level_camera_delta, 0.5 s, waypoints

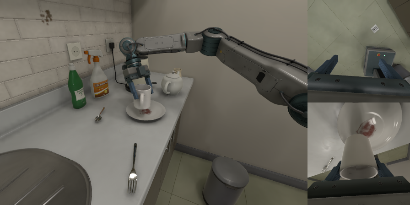R -31 280 594, 35 86 -36, 71 0 71, 79. L 344 297 -382, 0 100 0, -39 0 92, 110. Camera 1274, 2 48 88, 100 -5 0

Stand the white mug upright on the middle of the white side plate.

R519536539500464501490 L500500500500500500500
